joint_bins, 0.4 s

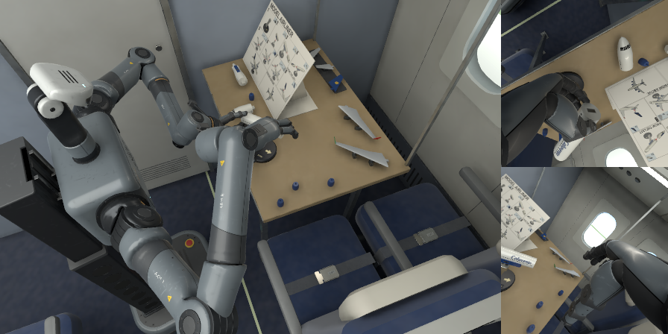R joints 48 95 -10 127 -96 71 -136, 474 -171 1217, 30 7 -95, 94 17 31, 96, tips 17 -13 122, 29 106 123, 6 107 125, -18 107 121. L joints 58 60 -81 139 14 -88 -79, 525 105 1011, 100 6 -4, 4 3 100, 32, tips 18 -23 123, 26 -73 124, 6 -70 124, -14 -42 56. Torso joints 652. Base. Camera 210 -648 1939, 21 51 -84, 88 -47 -6

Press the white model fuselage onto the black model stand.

128 128 128 128 128 128 128 255 128 128 128 128 128 128 128 128 128 128 128 128 129 128 124 127 128 125 124 47 128 128 128 128 128 128 128 128 128 128 128 128 128 128 128 128
